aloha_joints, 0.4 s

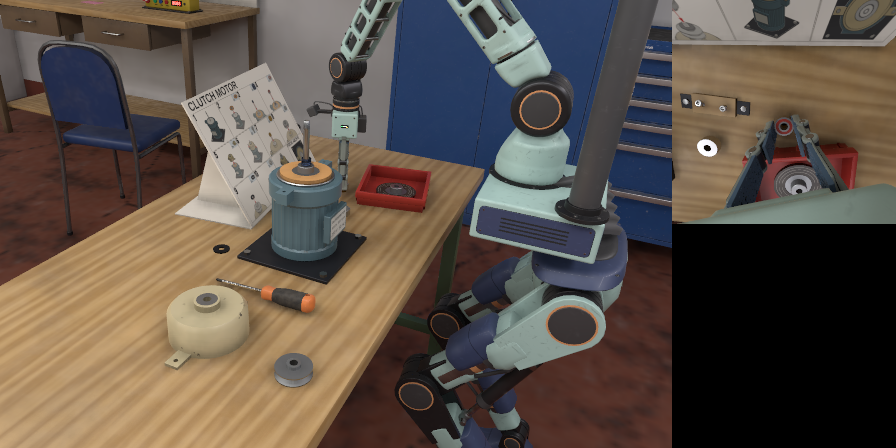R joints -2 37 -18 112 19 34 -51, 471 -101 33, 0 0 -100, 38 -93 0, 29. Torso joints 265. Base. Camera -41 1136 606, 35 -82 -46, -91 -41 4
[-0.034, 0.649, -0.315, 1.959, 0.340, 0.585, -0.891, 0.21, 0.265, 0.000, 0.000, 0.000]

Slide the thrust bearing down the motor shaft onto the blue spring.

[-0.058, 0.592, -0.340, 1.961, 0.311, 0.640, -0.864, 0.00, 0.265, 0.000, 0.000, 0.000]
